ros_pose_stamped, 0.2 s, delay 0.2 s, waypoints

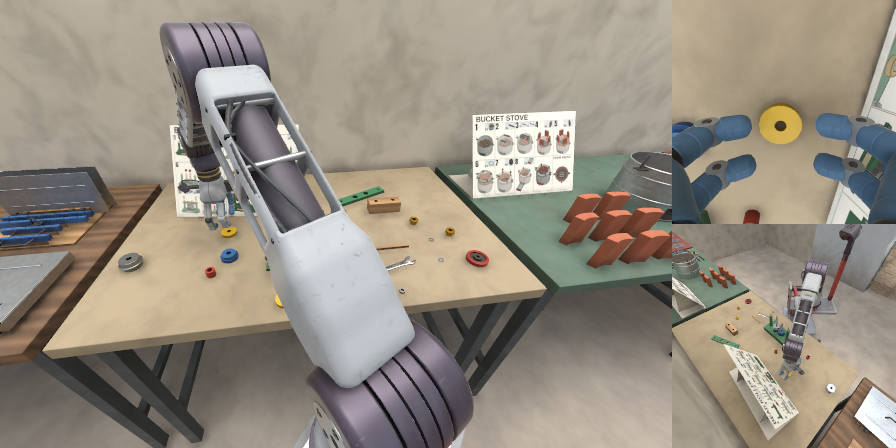R 937 -229 47, 0 0 -100, 68 -73 0, 48, tips 18 -32 131, 18 32 130, -18 32 131, -18 -32 131. Head -56 37. Camera 283 118 530, 45 -66 -60, -82 -57 0
pose: {position: {x: 0.9370, y: -0.2289, z: 0.0466}, orientation: {x: 0.931, y: 0.365, z: -0.003, w: 0.001}}
gripper: {position: 0.0475}
thumb: {thumb_x: 0.0184, thumb_y: -0.0317, thumb_z: 0.1309}
index: {index_x: 0.0184, index_y: 0.0319, index_z: 0.1302}
middle: {middle_x: -0.0184, middle_y: 0.0321, middle_z: 0.1305}
ring: {ring_x: -0.0184, ring_y: -0.0316, ring_z: 0.1306}
head: {pan: -0.969, tilt: 0.646}

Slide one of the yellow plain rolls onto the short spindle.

pose: {position: {x: 0.9300, y: -0.2276, z: 0.0216}, orientation: {x: 0.930, y: 0.367, z: -0.005, w: -0.001}}
gripper: {position: 0.0477}
index: {index_x: 0.0184, index_y: 0.0314, index_z: 0.1296}
middle: {middle_x: -0.0184, middle_y: 0.0323, middle_z: 0.1301}
ring: {ring_x: -0.0184, ring_y: -0.0319, ring_z: 0.1300}
head: {pan: -0.966, tilt: 0.646}
